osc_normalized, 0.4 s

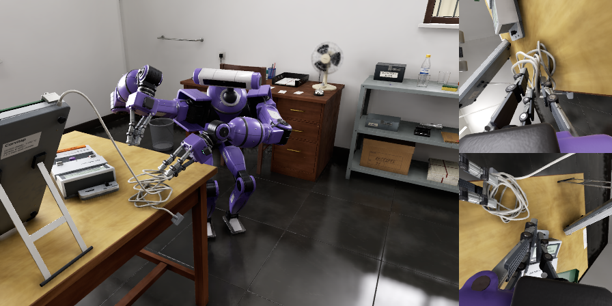R 670 -495 947, 50 -36 -79, 20 -84 51, 6. L 733 -380 834, 31 -83 -47, -16 44 -88, 21. Camera 1815 -474 1376, -88 26 -40, 28 96 1

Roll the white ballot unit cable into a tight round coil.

[0.000, 0.000, 0.000, 0.000, 0.000, 0.000, 0.88, -0.145, 0.358, 0.189, -0.037, -0.017, 0.062, 0.68]
